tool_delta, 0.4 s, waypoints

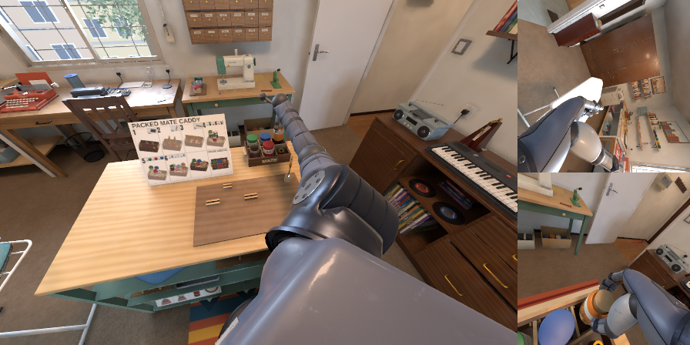R 112 521 808, -14 98 10, 59 0 81, 49, tips 15 15 124, 24 79 125, 7 79 125, -10 43 56, -22 42 51. L -607 102 -82, -67 -17 72, 71 -42 57, 96, tips 15 12 123, 21 -106 124, 4 -106 125, -13 -107 122, -28 -104 102. Base. Head -57 47. Camera 675, 0 74 68, 100 0 0

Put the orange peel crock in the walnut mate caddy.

R497499510500500500485t501517497i498490499m500491498r500500500l500500500 L500499499500500500500 B500500500
